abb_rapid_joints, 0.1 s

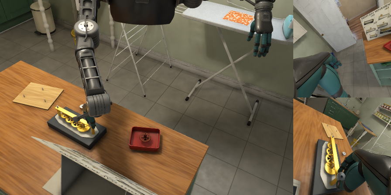R joints 78 0 -94 21 -95 114 -7, 602 -181 105, 0 0 -100, -88 -47 0, 19, tips 15 30 124, 24 64 125, 5 64 125, -11 43 56. L joints 55 121 -44 127 103 -56 17, 381 467 378, 0 0 -100, -100 0 0, 96, tips 15 12 123, 21 -106 124, 4 -106 125, -13 -107 122. Torso joints 495. Base. Camera 1291 45 906, -73 0 -68, -3 100 3
T_ROB_R: MoveAbsJ [77.9,-0.2,-93.9,20.6,-95.0,113.9,-7.1], vmax, fine, tool0;
T_ROB_R: g_MoveTo 19.0;
T_ROB_R: Set_thumb [14.5,29.9,124.2];
T_ROB_R: Set_index [23.6,64.1,125.1];
T_ROB_R: Set_middle [5.0,63.8,125.4];
T_ROB_R: Set_ring [-10.7,42.8,55.5];
T_ROB_L: MoveAbsJ [55.3,121.3,-43.9,127.5,103.1,-55.5,16.5], vmax, fine, tool0;
T_ROB_L: g_MoveTo 96.0;
T_ROB_L: Set_thumb [15.0,12.0,123.1];
T_ROB_L: Set_index [21.1,-105.6,124.2];
T_ROB_L: Set_middle [4.0,-106.2,125.3];
T_ROB_L: Set_ring [-12.6,-106.9,121.5];
Set_torso [495.1];
Set_base [0.0,0.0,0.0];

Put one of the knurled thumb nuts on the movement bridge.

T_ROB_R: MoveAbsJ [77.8,-0.9,-94.1,19.5,-95.0,113.7,-7.6], vmax, fine, tool0;
T_ROB_R: g_MoveTo 26.0;
T_ROB_R: Set_thumb [14.5,25.4,124.2];
T_ROB_R: Set_index [23.6,68.1,125.2];
T_ROB_R: Set_middle [5.0,67.9,125.4];
T_ROB_R: Set_ring [-10.3,42.4,55.9];
Set_base [-0.1,-0.2,0.0];
